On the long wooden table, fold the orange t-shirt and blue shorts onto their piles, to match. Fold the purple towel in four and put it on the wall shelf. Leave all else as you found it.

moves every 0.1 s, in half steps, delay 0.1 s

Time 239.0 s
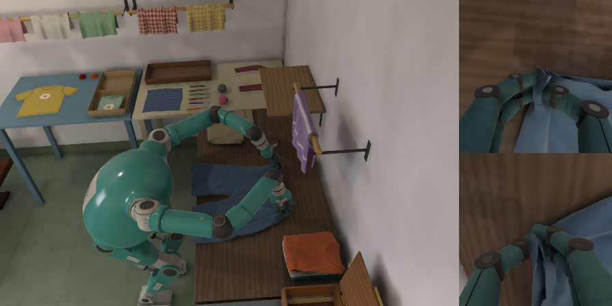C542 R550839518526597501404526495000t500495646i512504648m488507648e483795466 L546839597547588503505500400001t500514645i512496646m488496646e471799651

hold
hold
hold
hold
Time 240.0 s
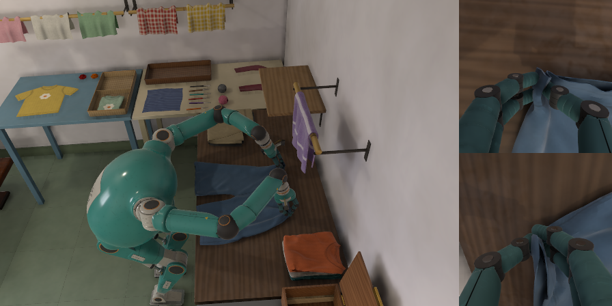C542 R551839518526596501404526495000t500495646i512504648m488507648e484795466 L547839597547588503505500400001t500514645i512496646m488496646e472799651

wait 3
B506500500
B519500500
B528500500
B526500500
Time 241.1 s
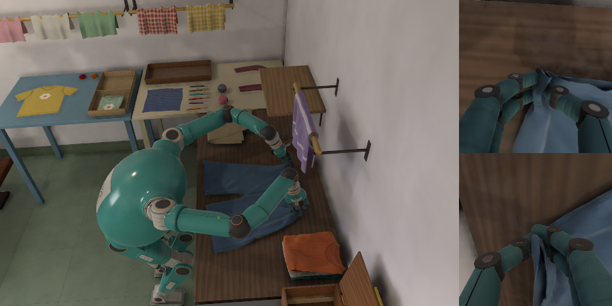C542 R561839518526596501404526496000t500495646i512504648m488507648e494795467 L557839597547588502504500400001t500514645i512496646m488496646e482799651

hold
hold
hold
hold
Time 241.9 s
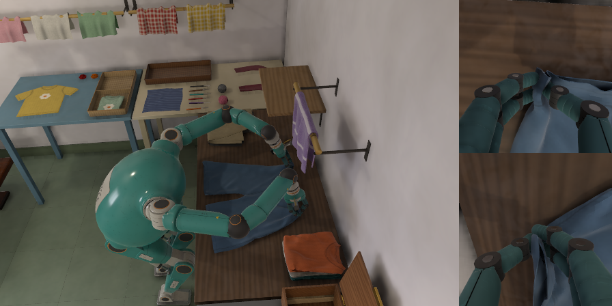C542 R562840518525597501403525495000t500495646i512504648m488507648e494796468 L559840597545589502504500400001t500514645i512496646m488496646e483800649

R508520501499500506500 L517518502499500508500
R508518501 L517516502499500508500
R508514501500500503500 L514514502498500507500
R507512499 L511512501499498506500
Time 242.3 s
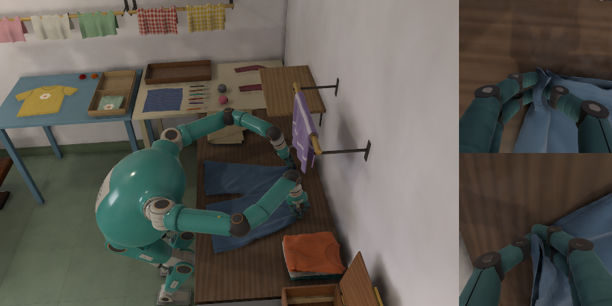C542 R564844518522597501403522495000t500495646i512504648m488507648e495798470 L562844598539592502504500400001t500514645i512496646m488496646e485801646

R503508500500498503500
hold
R500504500500500500500
L501500502
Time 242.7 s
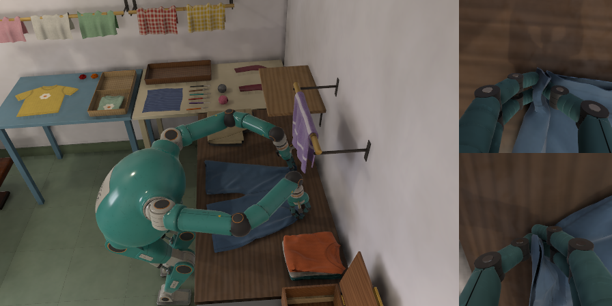C542 R564845518521598501402521495000t500495646i512504648m488507648e495798471 L563845598537593502505500400001t500514645i512496646m488496646e486801644

hold
Rt500522487i500482490
R504502499499500498500t500509494i500495496m500494496
R507502499500500497500t500482500i500520500m500517500
R508500501501500494500t500464500i500536500m500528500
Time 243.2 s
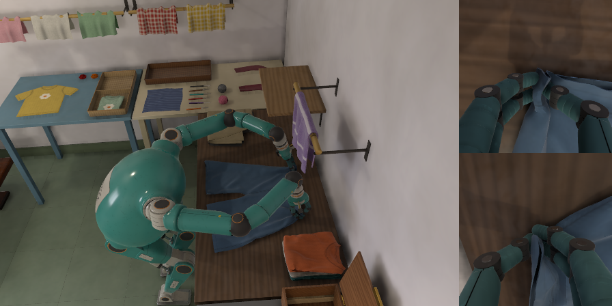C542 R565845518522598501403522495000t500493645i512507647m488510647e495798471 L563845598537593502505500400001t500514645i512496646m488496646e486802645

R508498501501500494500t500465500i500534500m500535499
R508496501501500494500t500476499i500523499m500530498
R507498499499500496500t500490499i500513498m500525497
R507500499499500496500i500505499m500519498
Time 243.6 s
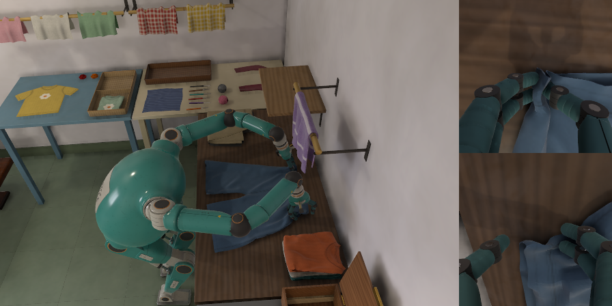C542 R567844518526597502403526495065t500458645i512540647m488540646e495798471 L563845598537593502505500400001t500514645i512496646m488496646e486801645

R507502502501500494500i500502500
R507502502501500494500
R507500499501500494500m500505500
R508500501501500494500m500503501
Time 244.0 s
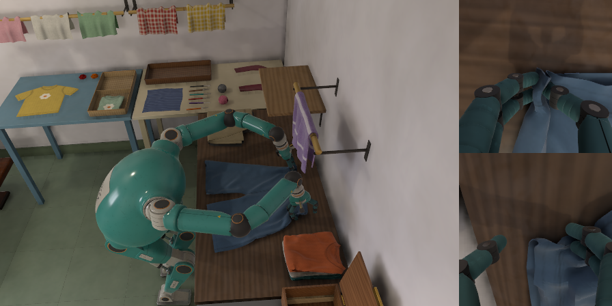C542 R569843518529596502405529495074t500456645i512544647m488552644e495798470 L563845598537593502505500400001t500514645i512496646m488496646e486801645

R508500501501500494500m500500502
R508500501498500494500m500497502
R508500501498500494500m500494502
R508500501501500494500m500493502
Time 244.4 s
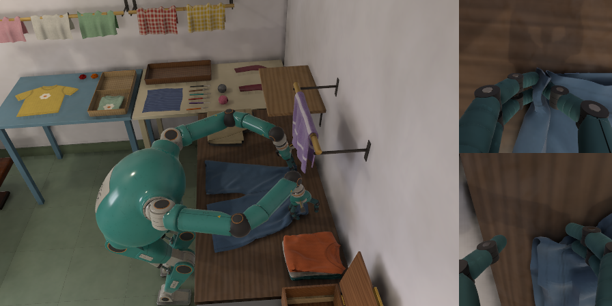C542 R570842518532595502405532495074t500456645i512544647m488552645e495798470 L563845598537593502505500400001t500514645i512496646m488496646e486801645

R508500501501500494500m500493502
R508498501501500494500m500494501
R508496501501500494500
R507496499501500494500m500497500
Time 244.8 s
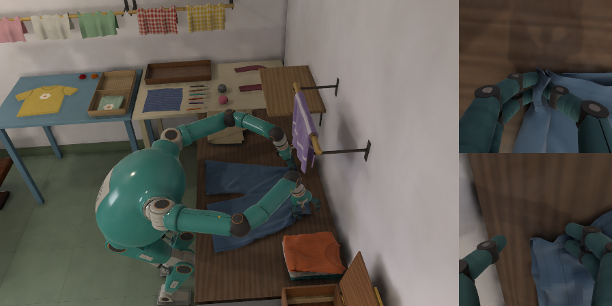C542 R572842518536593502407536495070t500456645i512544647m488543647e495798470 L563845598537593502505500400001t500514645i512496646m488496646e486801645

R507496499501500494500m500499500
R508496501501500494500
R508494501501500494500m500500499
R506494501501500494500
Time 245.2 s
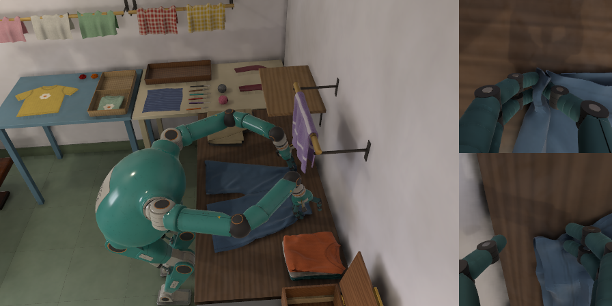C542 R574841518540592503408540495070t500456645i512544647m488543647e495798469 L563845598537593502505500400001t500514645i512496646m488496646e486801645

R506494501501500494500
R506496501501500494500
R506498501499500496500
R504498499499500496500
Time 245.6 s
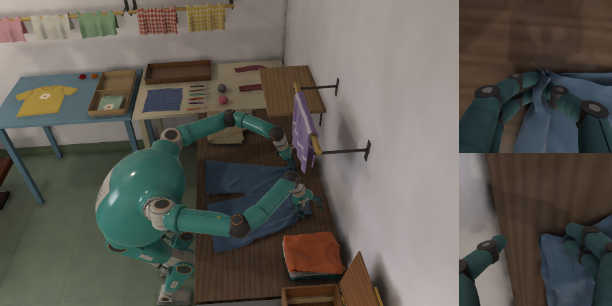C542 R575840518543590502410543495070t500456645i512544647m488542646e495798469 L563845598537593502505500400001t500514645i512496646m488496646e486801645

R500498500501500494500
R500498500
hold
hold
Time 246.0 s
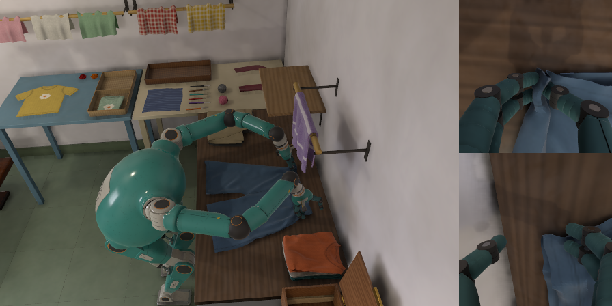C542 R575840518546589503411546495070t500456645i512544647m488543646e494798468 L563845598537593502505500400001t500514645i512496646m488496646e486801645

hold
R496498501500502500500t500504500i500496500m500496500
R490494500t500505500i500489500m500495500
R483484501503506500500t500505500i500495500m500495500
R476478501506508501500t500505500i500495500m500495500
